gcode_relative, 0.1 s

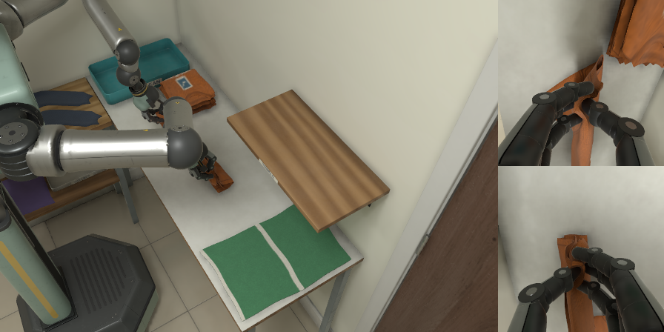R 535 -159 867, 32 -9 -94, -94 -11 -31, 2, tips 0 -9 145, 23 -1 144, 0 11 147, -23 -3 145. L 491 143 880, 31 2 -95, 94 10 31, 3, tips 0 8 144, 23 6 144, 0 -12 147, -23 -3 146. Base. Camera 175 -1086 2130, 30 54 -78, 88 -48 1

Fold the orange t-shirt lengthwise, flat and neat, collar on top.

T1 G91 G1 X-4.0 Y-0.2 Z-4.1 A0.3 B-0.3 C0.3 S0.0
T2 G91 G1 X-5.5 Y0.3 Z-5.2 A0.1 B-0.5 C0.4 S0.0
